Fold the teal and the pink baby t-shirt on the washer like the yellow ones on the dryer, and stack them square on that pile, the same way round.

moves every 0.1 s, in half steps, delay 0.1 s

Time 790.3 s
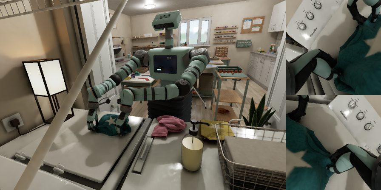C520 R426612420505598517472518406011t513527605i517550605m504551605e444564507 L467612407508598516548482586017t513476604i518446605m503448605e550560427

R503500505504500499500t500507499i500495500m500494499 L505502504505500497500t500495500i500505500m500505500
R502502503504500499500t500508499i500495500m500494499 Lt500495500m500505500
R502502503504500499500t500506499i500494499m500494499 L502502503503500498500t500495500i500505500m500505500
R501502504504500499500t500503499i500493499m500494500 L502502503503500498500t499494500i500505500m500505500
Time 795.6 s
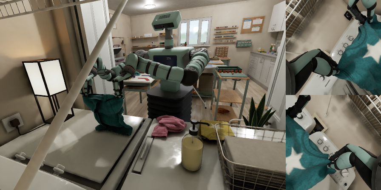C520 R425556412489593465481464409000t513531606i519544606m501543607e434556515 L468556399490593465549535580000t513470606i518457606m502461605e555542416

R501450477488500504500 L501450480488500504500
R499454474490500502500 L500452476488500504500
R498454472488500504500 L499454471490500502500
R499454471488500504500 L498456470491500504500
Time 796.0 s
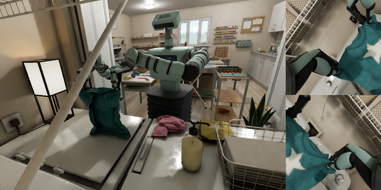C520 R425545407487589457482455412000t513531606i519544606m501543607e435552510 L467545394488589456548544576000t512470605i518457606m502461605e555536415

R498456470490500502500 L498458470491500504500
R498460470491500504500 L498460470490500502500
R498464472491500504500 L496464471490500502500
R497468475492500503500 L498468472492500503500
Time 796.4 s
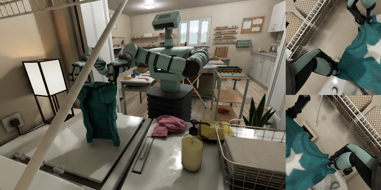C520 R423537399485586450483448416000t513531606i519544606m501543607e437547505 L466537387486585450547550573000t512470605i518457606m502461605e555531415

R497470475494500502500 L498470477494500502500
R499472478494500502500 L498474480494500502500
R500478483494500502500 L500480483495502503500
R500488493 L501488492
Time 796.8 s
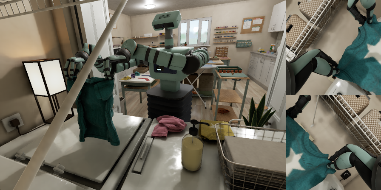C520 R422531393484583446484444419000t513531606i519544606m501543607e439542500 L465530381485583446546554570000t512470605i518457606m502461605e555527415

L502494499498500501500
R502496503
hold
hold
